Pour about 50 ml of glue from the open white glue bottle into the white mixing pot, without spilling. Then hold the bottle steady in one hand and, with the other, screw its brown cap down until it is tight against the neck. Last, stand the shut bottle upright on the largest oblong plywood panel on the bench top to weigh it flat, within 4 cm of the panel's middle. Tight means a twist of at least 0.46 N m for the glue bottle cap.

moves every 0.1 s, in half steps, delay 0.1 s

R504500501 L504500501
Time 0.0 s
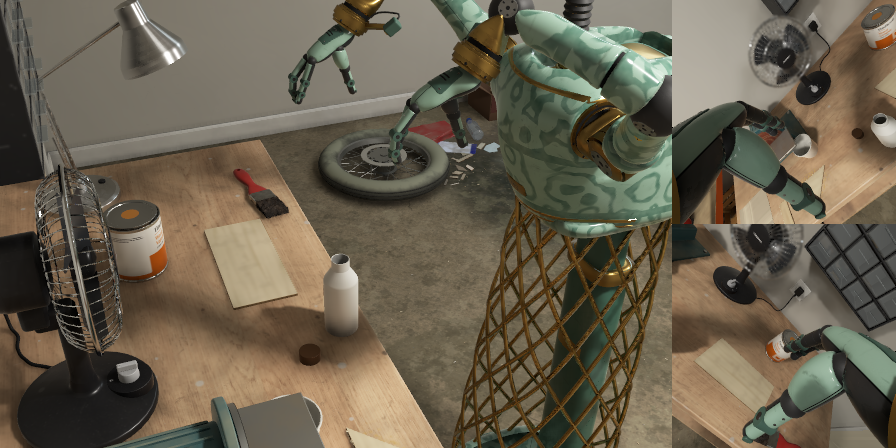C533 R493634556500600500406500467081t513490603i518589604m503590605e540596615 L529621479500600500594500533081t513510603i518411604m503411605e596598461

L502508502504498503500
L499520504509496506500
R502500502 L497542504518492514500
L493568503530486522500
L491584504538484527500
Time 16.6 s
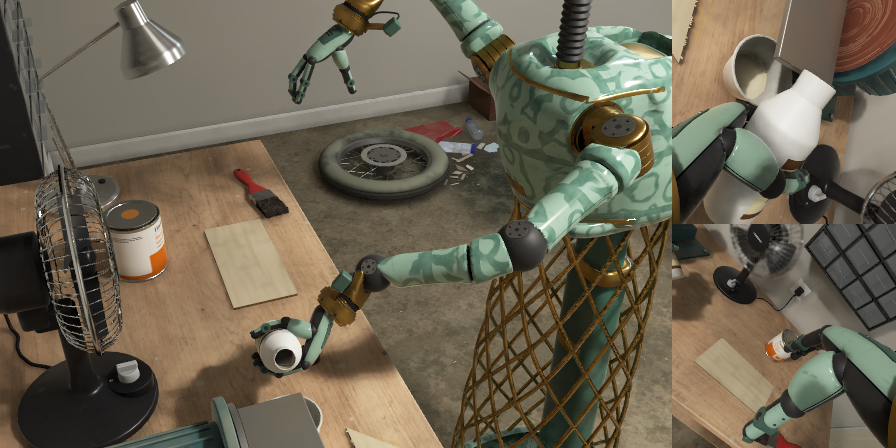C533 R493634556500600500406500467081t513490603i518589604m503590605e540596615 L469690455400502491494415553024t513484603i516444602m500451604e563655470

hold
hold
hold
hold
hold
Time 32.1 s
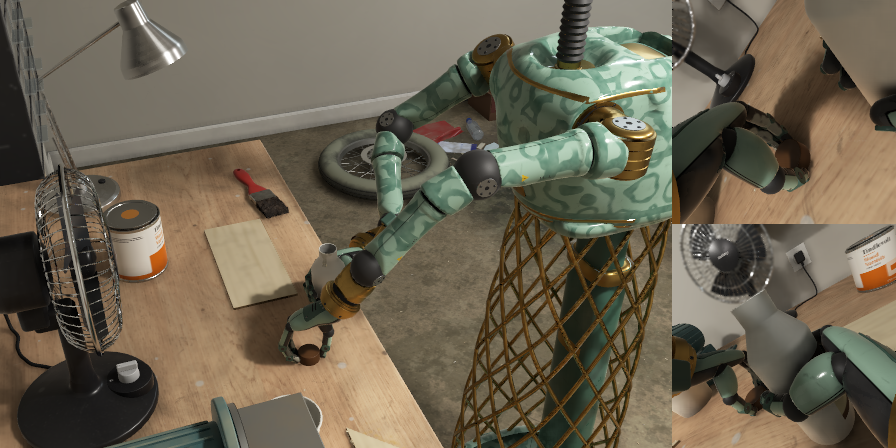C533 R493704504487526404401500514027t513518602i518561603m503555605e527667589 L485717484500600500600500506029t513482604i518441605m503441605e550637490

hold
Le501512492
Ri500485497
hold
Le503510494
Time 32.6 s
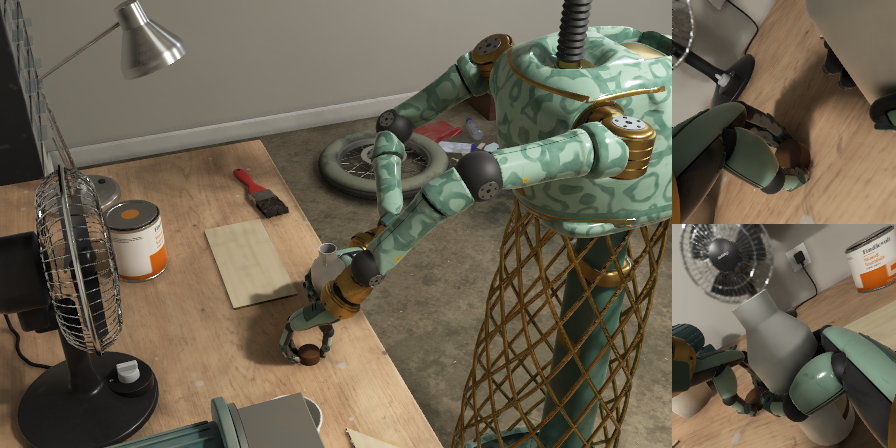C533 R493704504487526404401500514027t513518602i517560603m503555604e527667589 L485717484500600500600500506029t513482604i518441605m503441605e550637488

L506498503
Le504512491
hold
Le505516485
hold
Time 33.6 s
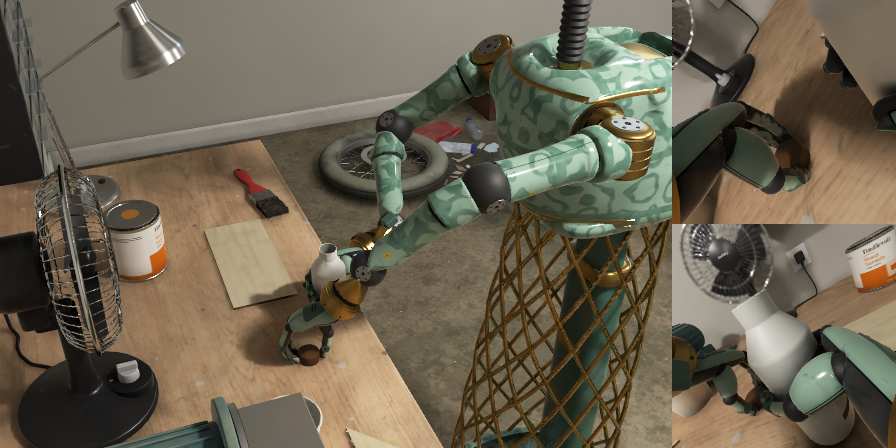C533 R493704504487526404401500514027t513518602i517560603m503555604e527667589 L485717483500600500600500506029t513482604i518441605m503441605e552639483

L507490503500498500500
Rt502531490i500485498m501485493 L507476503500494500500
L507450505500486502500
L509418506500474502500
L509400504500466500500
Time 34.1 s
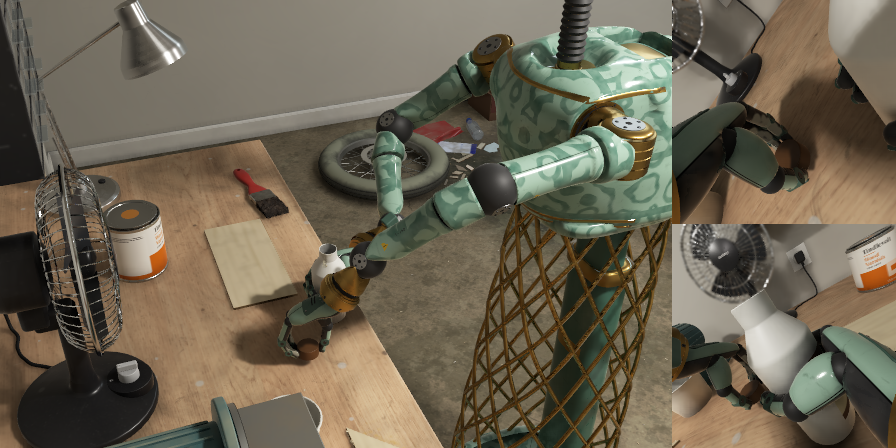C533 R493704504487526404401500514027t513518602i518561604m503555604e527667589 L484712484500600500599500512029t512482604i518441605m503441605e553635481

L509396504500464498500t501487497i500509498e511428508
L511396506500462500500t501485497i500510498m500505499e515438509
L515398507502456502500t501483496i499511498
L522408510507446503500
L534424517513436507500i499511497
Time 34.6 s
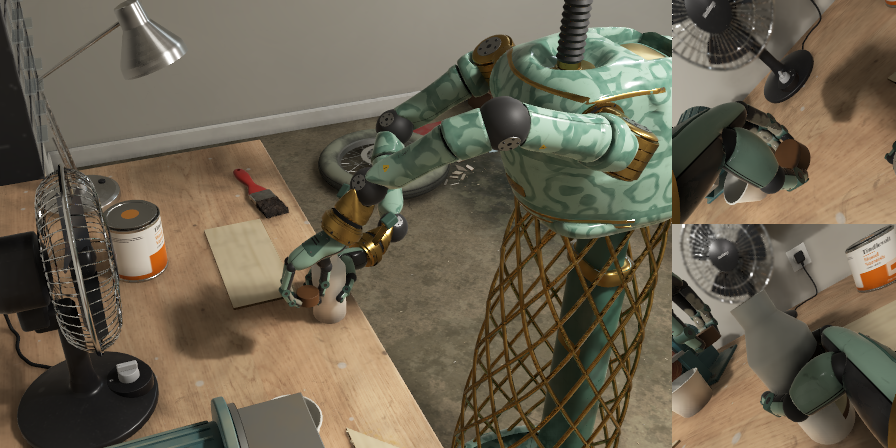C533 R493704504487526404401500514027t512518602i518561604m503555604e527667589 L486684484498600500589501546028t512482604i518441605m503441605e556613485

R504494501499500504500 L541438522514430511500m501506498
R505484497499500506500 L543444522514428513500
R506466491498502512500 L543446522516428511500e514470531
R512446482496502522500 L544446525516428511500e514476525
R515432476497502526500e497494485 L545448523516428511500
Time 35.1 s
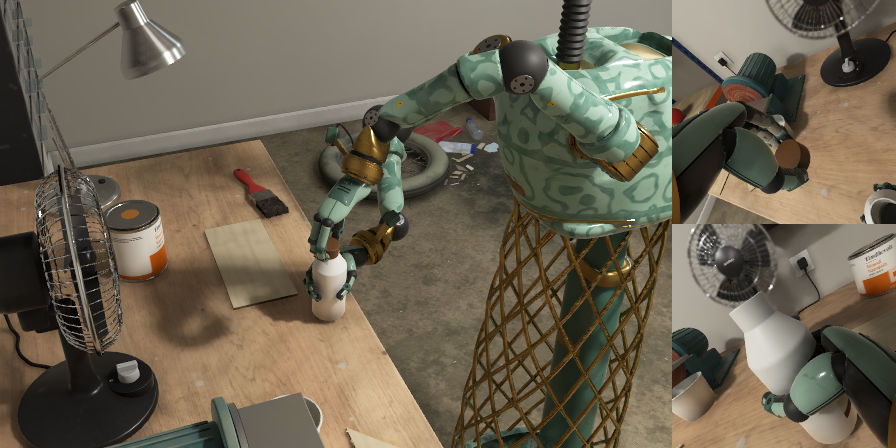C533 R493700503485524404401496514027t511518602i518561604m503555604e527667589 L495666489485598508544499590028t512482604i518441605m503441605e563598495

R515428474495502528500 L545448523516428511500
R513430474495502528500 L544448525516428513500
R513430476495502528500 L544448525516428513500
R512434478495502526500 L542448524518430512500
R512440480494502523500t505531490i499483496m501485492 L540448526518430512500
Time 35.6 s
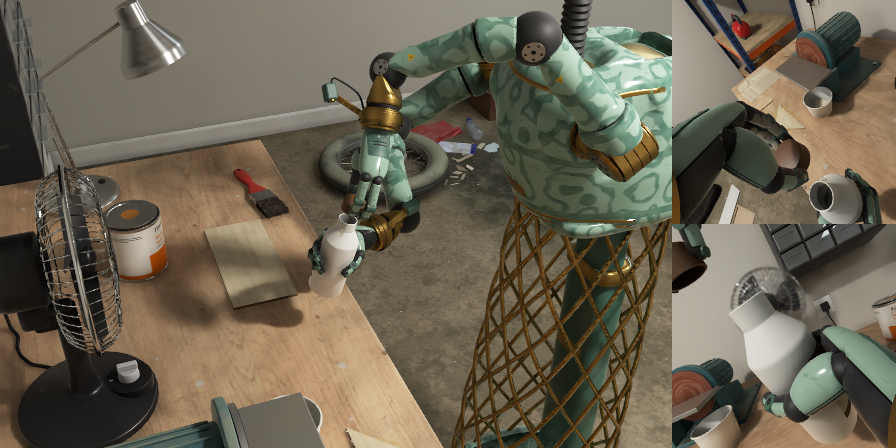C533 R496682497478515404406472517027t511518602i518561604m503555604e525664585 L505651495466594505479487597028t512482604i518441605m504441605e568592504

R509454483495502517500 L534460523519428510500e492508511
R508470491498500512500 L521482516523428508500
R505484495499500508500i499485498m502485492 L506506509526434505500
L493524503524444503500
L490528500520456500500
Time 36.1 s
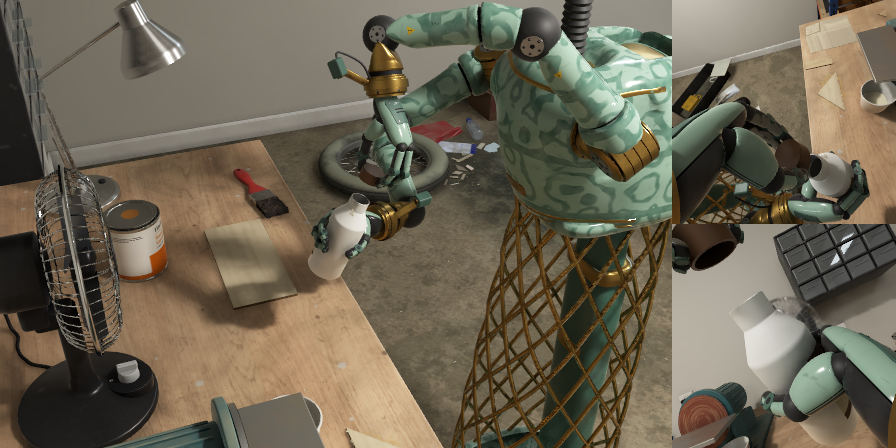C533 R497671493475508404411459519027t512518602i517560603m503555604e525661581 L511643500457590497427467560028t512482604i518441605m504441605e567593506

L496520501514472501500
Ri500483496 L502510500508486501500
L506504501
hold
hold
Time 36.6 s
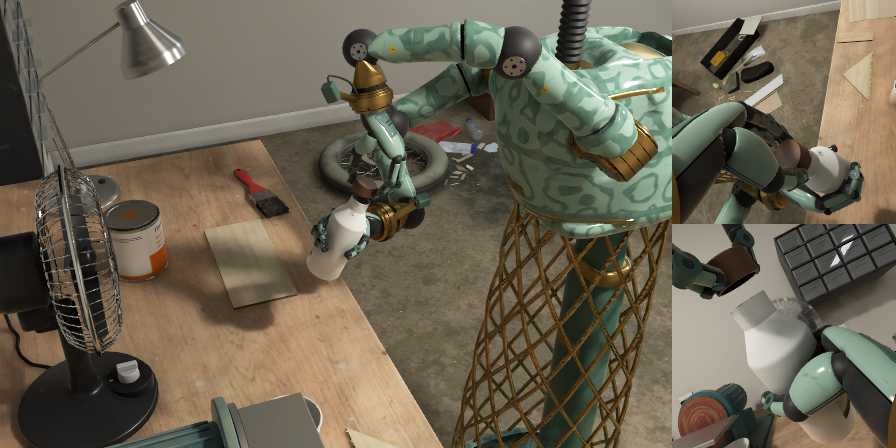C533 R497671493475508404411459520026t512518602i518560603m504555604e525661581 L509647500458591497415462536028t512482604i518441605m504441605e562598504

R502498500i499486498
hold
hold
R502498500 L504504499500498500500
Rt504531490i499484497 L504504499
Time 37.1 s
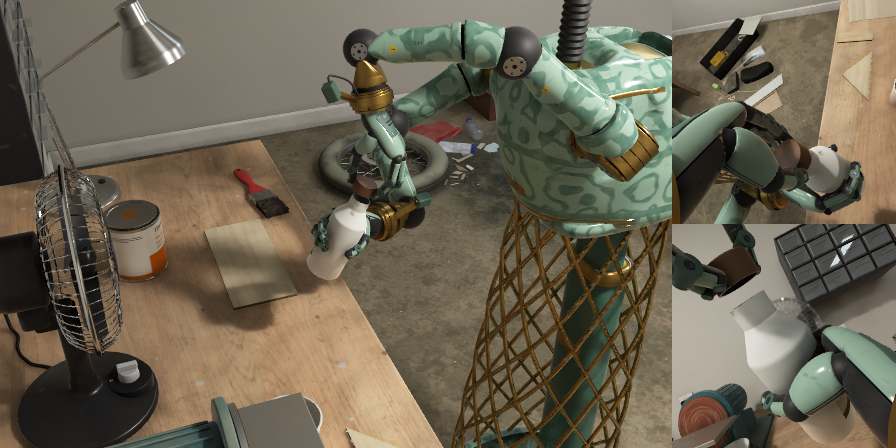C533 R497671493475508404411459520027t512518602i518560603m504555604e525661581 L509647500458591497415462537028t512482604i518441605m504441605e562598505

hold
hold
Lt503483496m500505498
hold
hold
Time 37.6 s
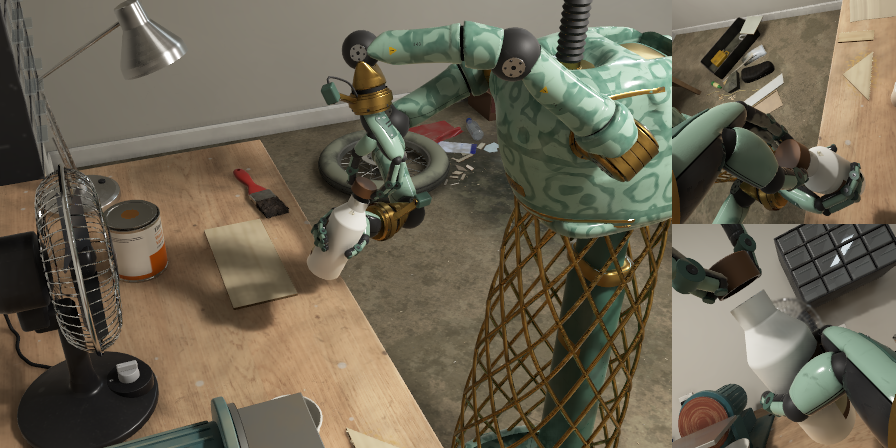C533 R497671493475508404411459520027t513518602i517560603m504555604e525661581 L508648500458591497415462536028t512482604i518441605m503441605e562598505

hold
hold
hold
hold
hold
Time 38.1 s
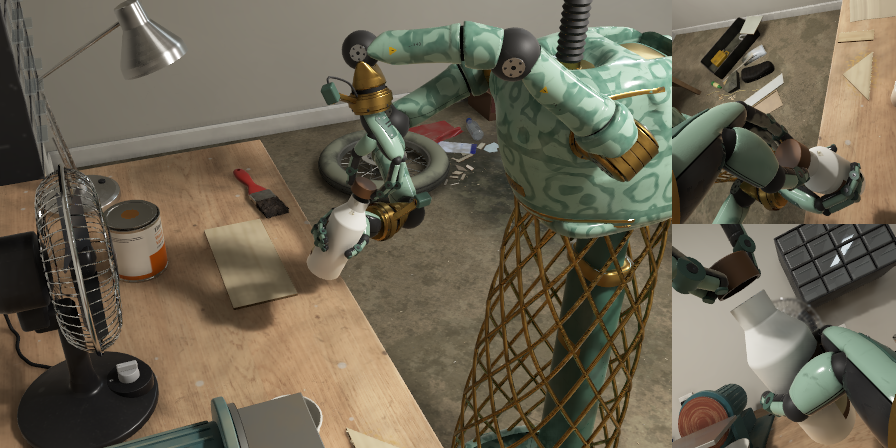C533 R497671493475508404411459520027t513518602i517560603m504555604e525661581 L508648500458591497415462536028t513482604i518441605m503442605e562598504

hold
Lt500483496
hold
hold
hold
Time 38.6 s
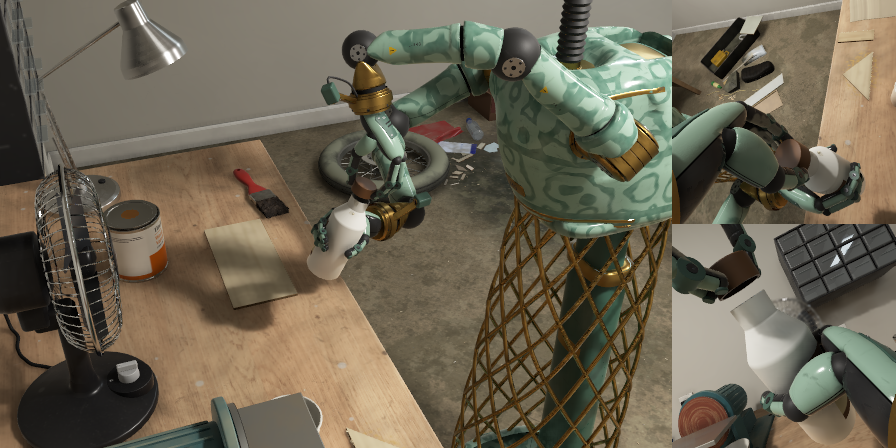C533 R497671493475508404411459520027t513518602i517560603m504555604e525661581 L508648500458591497415462536028t513482604i518441605m503442605e562598504

hold
hold
hold
hold
L506506499
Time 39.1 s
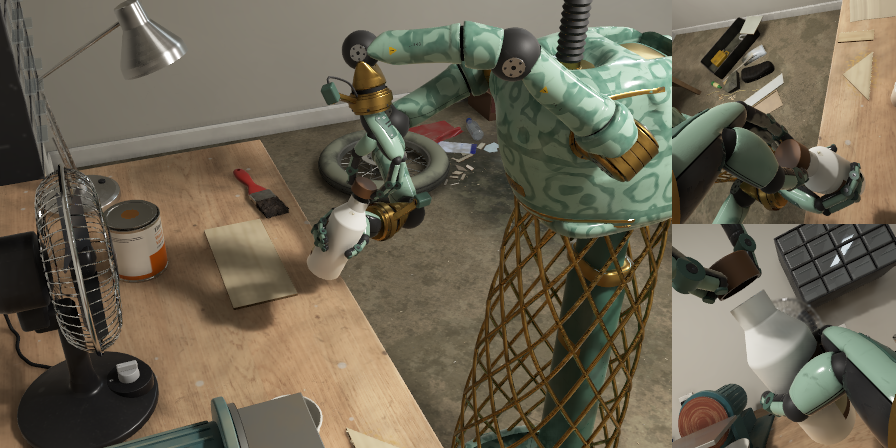C533 R497671493475508404411459520027t513518602i517560603m504555604e525661581 L508648500458591497415462536028t512482604i518441605m503441605e562598504

L506510499502502502500
L504510499
L502508500
Rt505531490 L500510500
R502500500 L500510500
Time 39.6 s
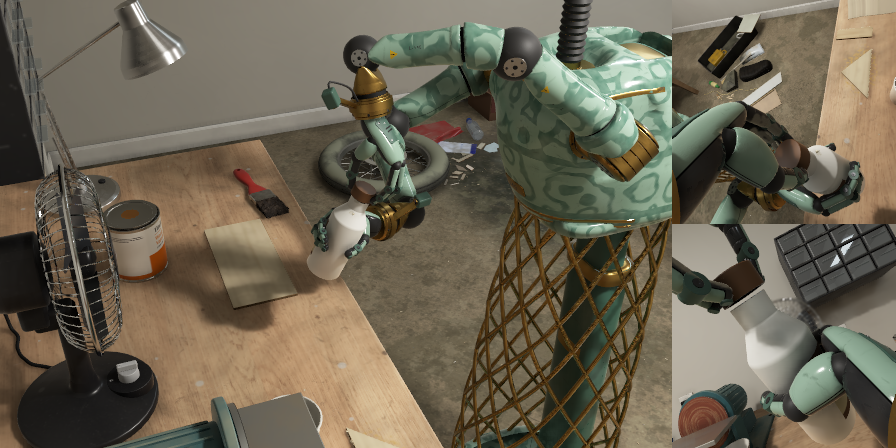C533 R497671493475508404411459520027t513518602i517560603m504555604e525661581 L508650500457590498416461536028t512482604i518441605m503441605e562598504

L502508500
L502510500
L502512500
R504498501 L506498499
hold
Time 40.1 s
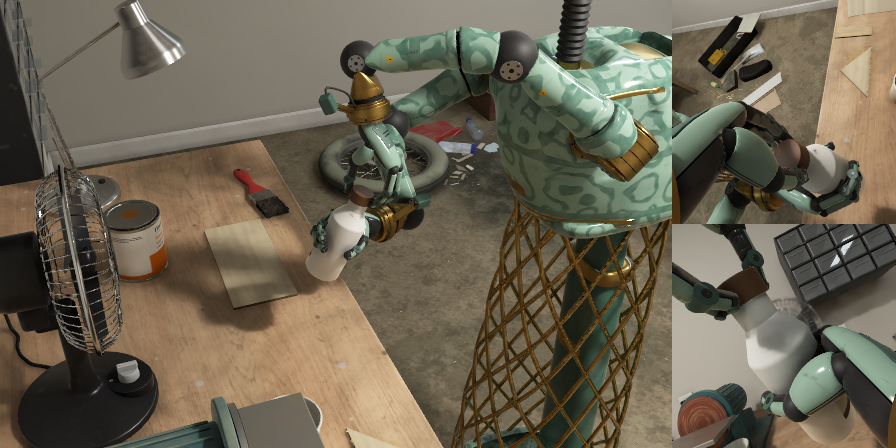C533 R497671493475508404411459520027t512518602i517560603m504555604e525661581 L507652500457590498415461536028t512482604i518441605m503442604e561599504

hold
hold
L504502501
hold
hold
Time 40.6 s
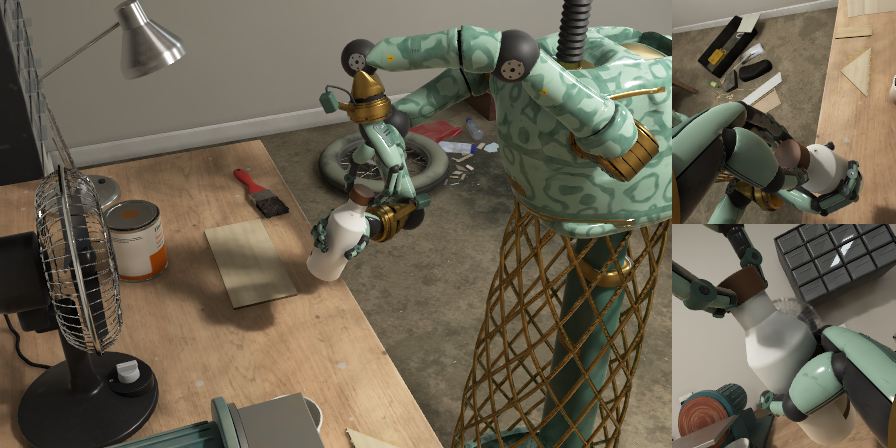C533 R497671493475508404411459520027t514518602i517560603m504555604e525661581 L508651500457590498416461536028t512482604i518441605m503442605e561599504

hold
hold
hold
hold
hold
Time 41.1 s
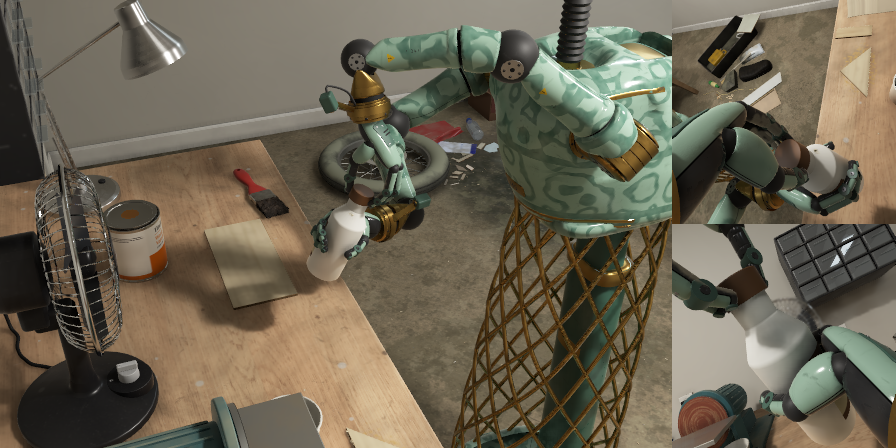C533 R497671493475508403411459520027t514518602i517560603m504555604e525661581 L508651500457590498416461536028t512482604i518441605m503442605e561599504

hold
hold
L506502501
L508500500
hold
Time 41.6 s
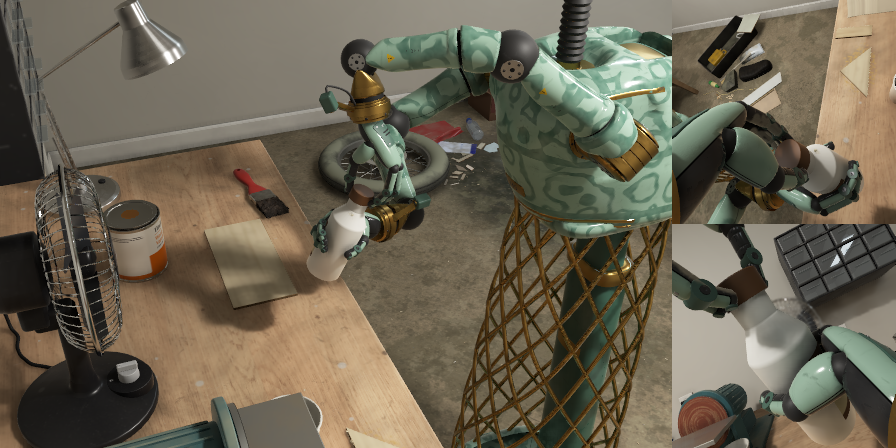C533 R497671493475508404411459520027t514518602i517560603m504555604e525661581 L508651500457590498416461536028t512482604i518441605m503442605e561599504

L506504501
L504504501
L504504501
L504504499m501504499
L504504499
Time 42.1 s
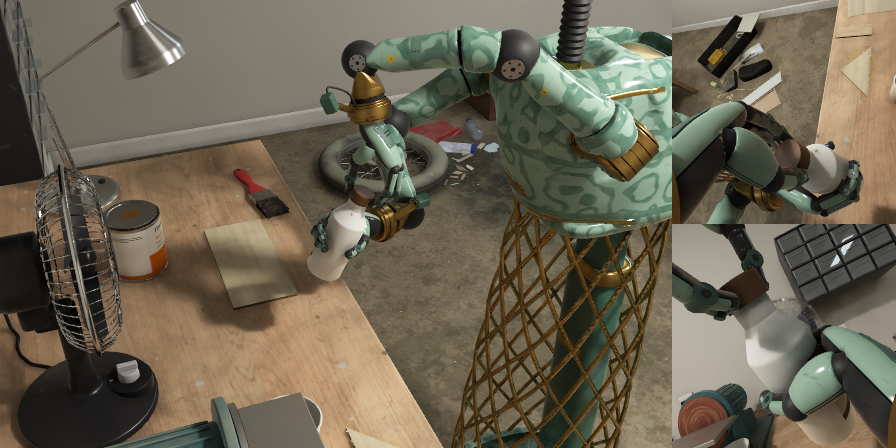C533 R497671493475508404411459520027t514518602i517560603m504554604e525661581 L508651500457590498416461536028t512482604i518441605m503442605e561599504

L502506500
L502508500
L502508500
Rt502531490m500485491 L502508500
L502506500
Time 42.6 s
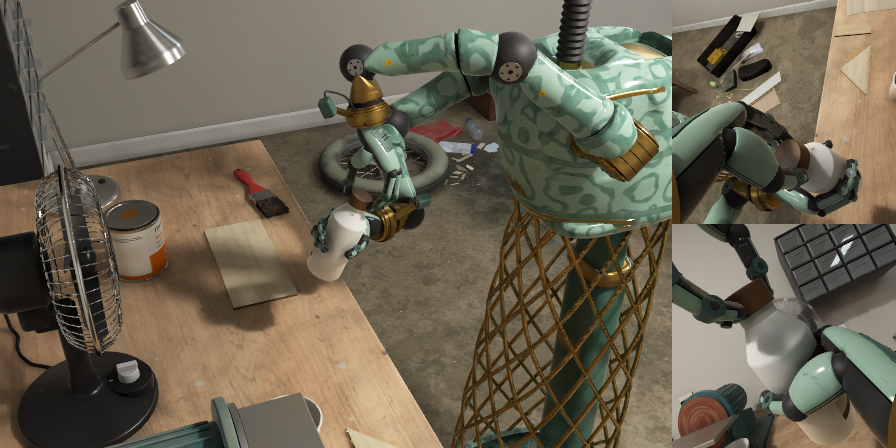C533 R497671493475508404411459520027t514518602i517560603m504554604e525661581 L507653500457590498416461536028t512482604i518441605m504441605e560600504

hold
R504498501 L506500499
hold
Lt502483495m500504499
hold
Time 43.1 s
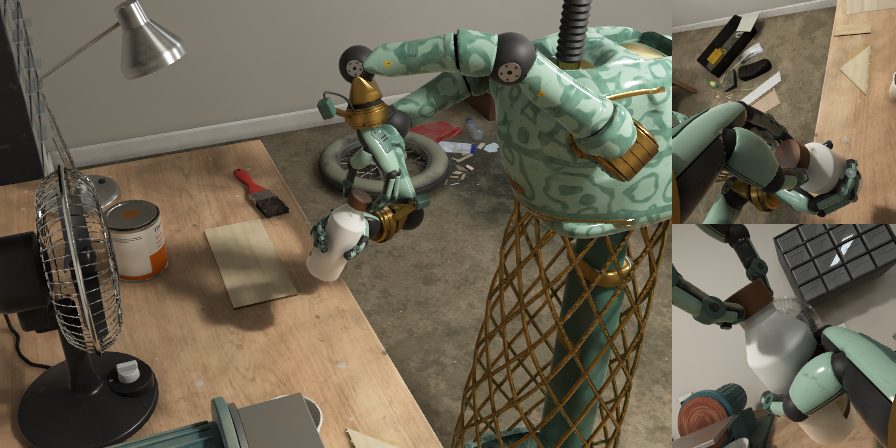C533 R497671493475508403411459520027t513518602i517560603m505554604e525661581 L507653500457590498416461536028t512482604i518441605m504441605e560600504

hold
hold
hold
hold
hold
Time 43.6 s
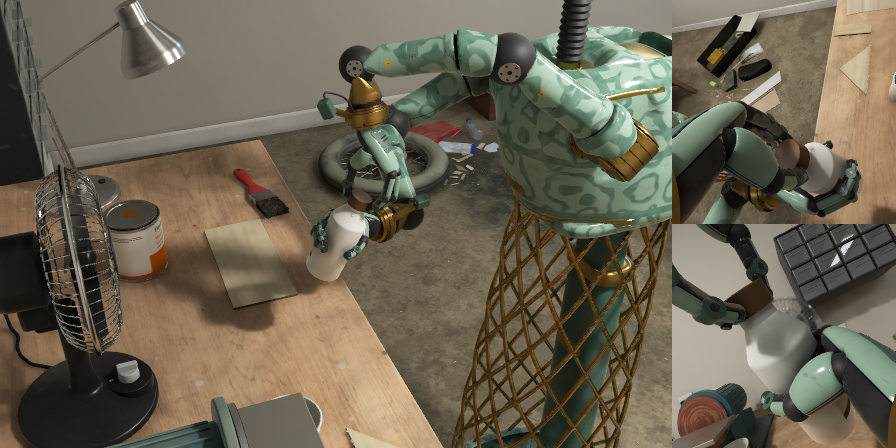C533 R497671493475508404411459520027t513518602i517560603m505554604e525661581 L507653500457590498416461536028t512482604i518441605m503441605e560600504

hold
hold
hold
hold
L504502499492518499500t504473491i499518494m501508497
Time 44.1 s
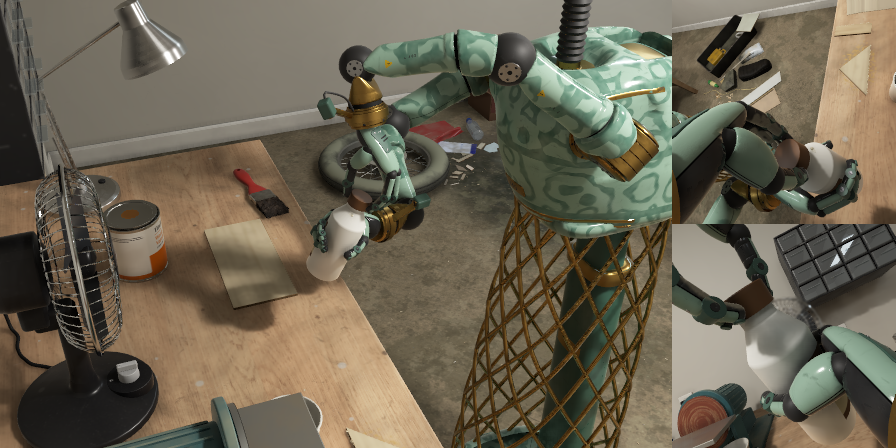C533 R497671493475508404411459520027t513518602i517560603m505554604e525661581 L507653500457590498416461536028t512482604i518441605m503441605e560600504

L504502499482538499500t505463484i499525490m501512496
L504502501472558499500t505462483i499526490m501513496
L506502499464574499500t504461482i499527489m500513496e523478519
L504502499460586498500e529472510
Rt505531490i500485498m499484491 L502500498456594498500
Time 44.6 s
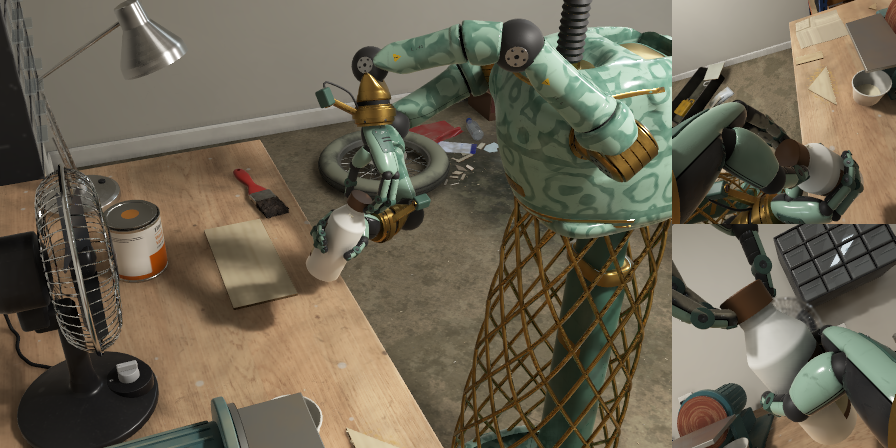C533 R497671493475508404411459520027t512518602i517560603m505554604e525661581 L507654499457590497438473574027t515481604i517442605m503442605e565595508

L503500496456596498500e533472500
L503502496456594498500e530478483
L500500498453594499500e525480474
L500500498453594499500e520484461
L502502498456596498500t509462482i493525489m501514495e515490442
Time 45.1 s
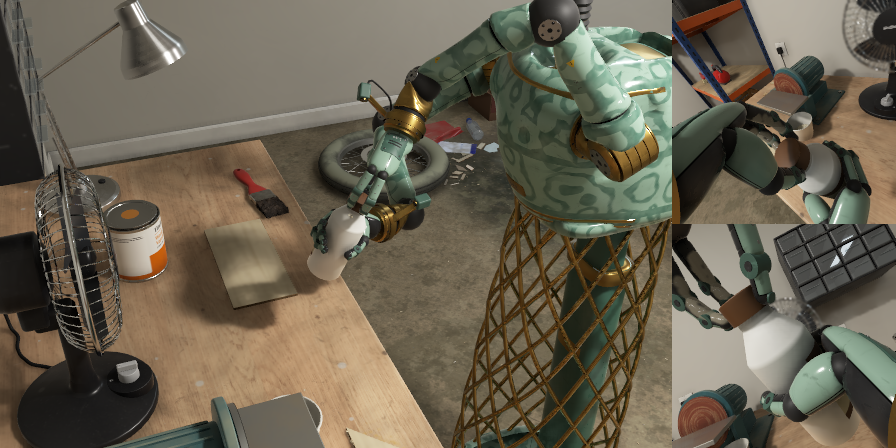C533 R497671493475508404411459520027t513518602i518561604m503554603e525661581 L506653499457590498522513597025t510481604i524444605m503442605e575587507

L502502500456596498500e509502412
L502500502453596499500e509514398
L500500502455596500500e514526393
Ri500483497m501485492 L500500502455596500500e519538388
L502500502453594499500e521550390
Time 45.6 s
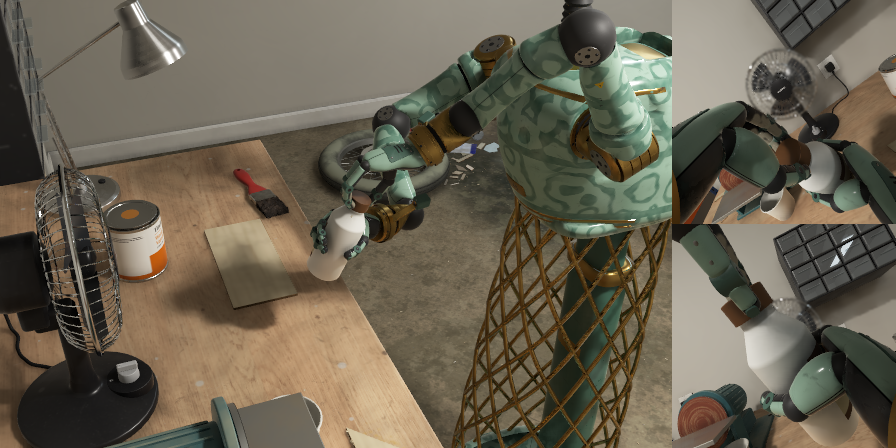C533 R497671493475508403411459520027t513518602i517561604m503554603e525661581 L506654499458591498586541531026t517481604i517441605m503443605e581587484

L502502500453594499500e518550414
L502502502456596498500t501461482m501512495
L501502504456596498500
L501502506454596497500e470492531
L501502506454596497500e450482562
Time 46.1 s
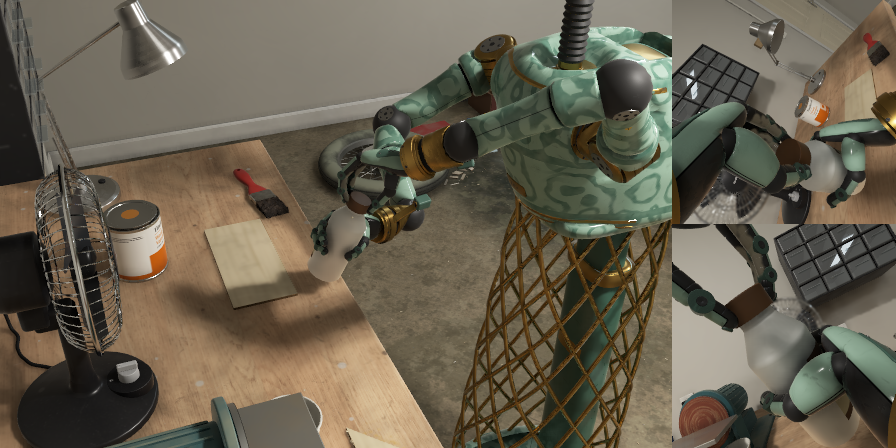C533 R497671492475507403411459520027t513518602i518561604m502554603e525661581 L506654499457590498570532436026t517481604i516442605m502444605e586595467

L500498508457594500500t500461482e437488574
L501500506460586498500e433500573
L501502504462578499500e436512569
L503502505465568500500t499461482e441520564
L503500505470560498500e448526557
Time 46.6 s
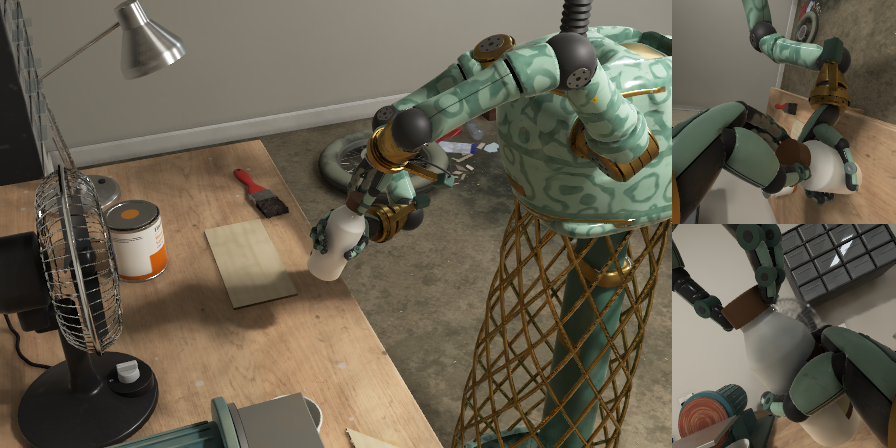C533 R497671493475507403411459520027t513518602i518560604m502554603e525661581 L506654499457590498496496400026t516481604i516442605m502444605e572593484

L503500505474552499500e454528548
L503502507476548499500
L503502507478542500500t494462482m503510496e467528532
L503502505482534501500
L503502505487524502500t489462482
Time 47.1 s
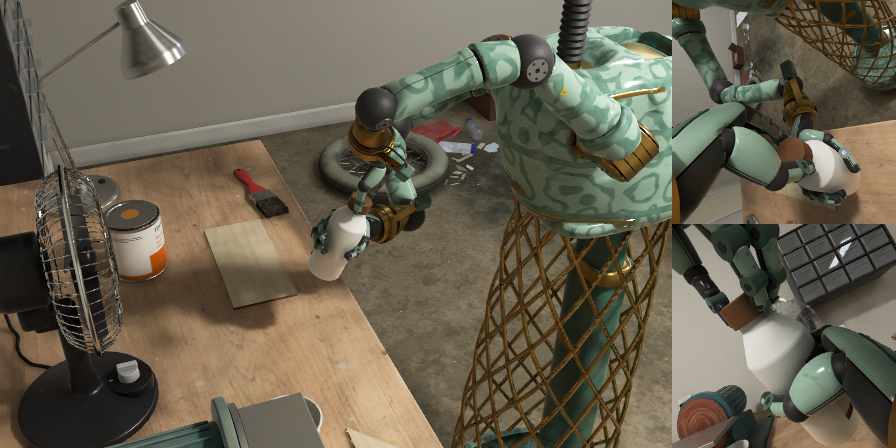C533 R497671493474507404411459521027t513518602i518560604m502554603e525662581 L506654499458591499451476416024t523480604i515442605m502445605e563597496

L503502505492514500500
L504502503494510501500t487462481
L506502503494508501500t486462481
L506502503494508501500
L504500503494508501500
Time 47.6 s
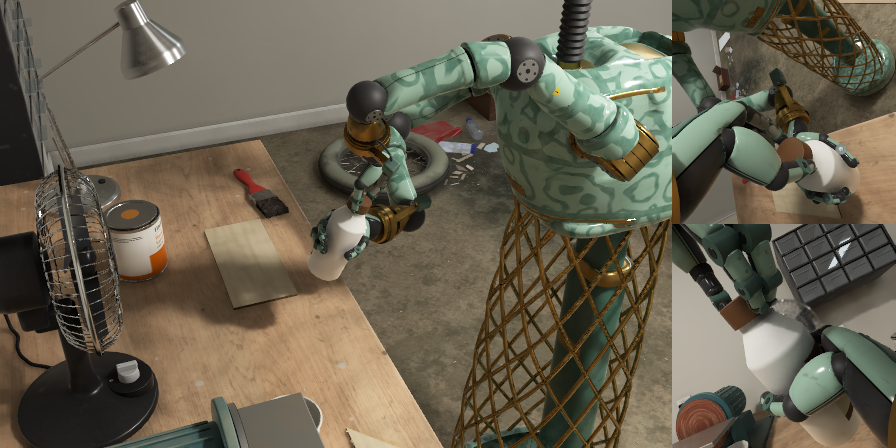C533 R497671493474507404411459521027t513517603i518560604m501554603e525662580 L506654500458591499441471425024t523480604i514442605m503445605e561599497

hold
hold
hold
L506502503
hold
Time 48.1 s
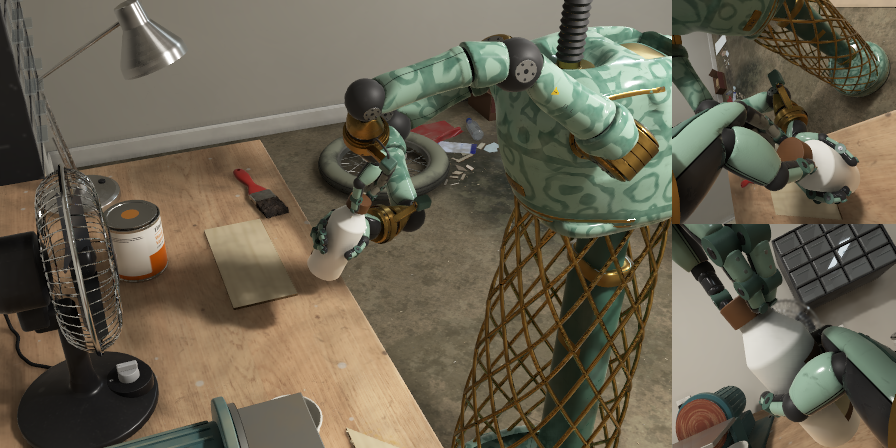C533 R497671493474507404411459522027t513517603i518560604m501554603e525662580 L506654500458591498439470427024t523480604i514442605m503445605e561599498

Rt503532490i499485497
hold
hold
hold
hold
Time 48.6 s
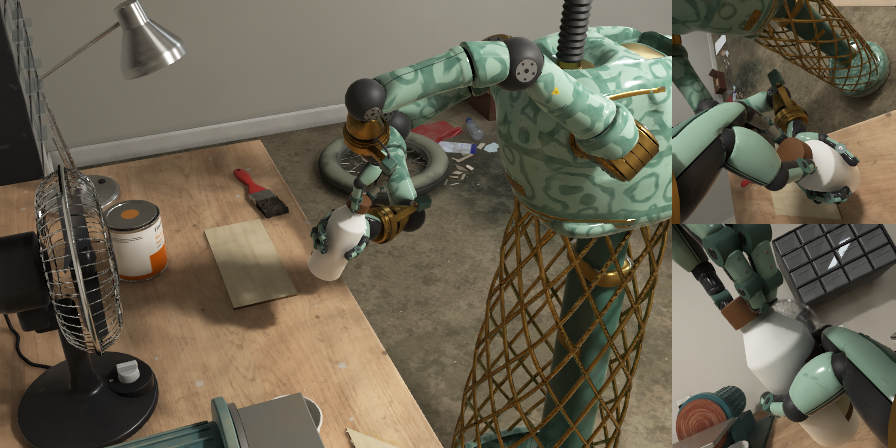C533 R497671493474507404411459521027t513517603i518559603m501554603e525662580 L506654500457590498439470427024t523480604i514442605m503445605e561599498

Lt485462481i502528488
hold
L506502503496508501500
L506502501492514500500i498525490
L506500501492516500500
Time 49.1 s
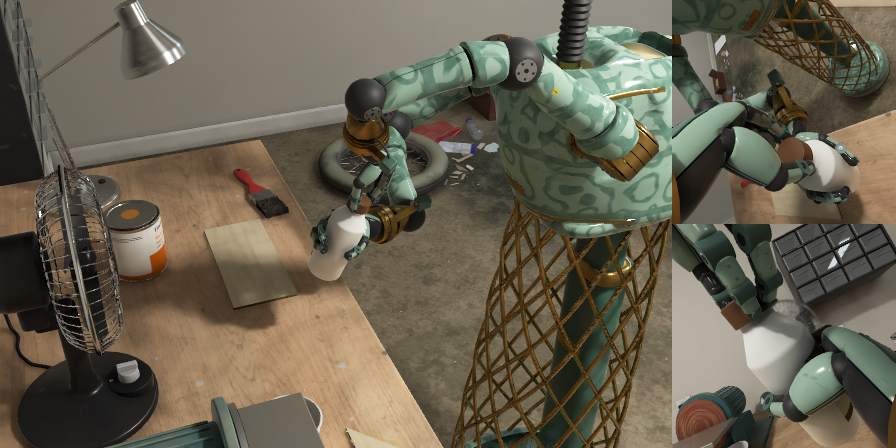C533 R497671493473507404411459522027t513517603i517559603m501554603e525662580 L506654500457590498438469428025t522481604i520442605m503445605e561599498

hold
hold
Rt503533489m503485491
hold
hold
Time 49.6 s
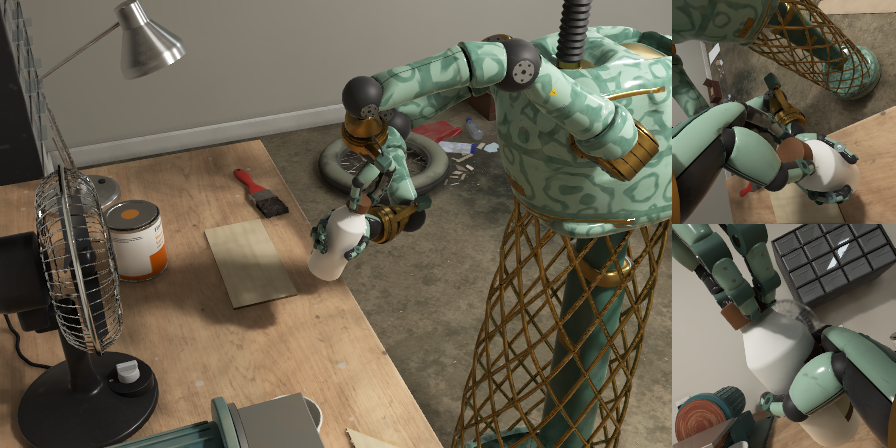C533 R497671493473507404411459522027t513517603i517559603m502554603e525662580 L506654500457590499434468432025t523481604i519442605m503445605e561600499

R504498501504494499500 L504502503496506501500
L504502503494506501500
hold
hold
L506502501
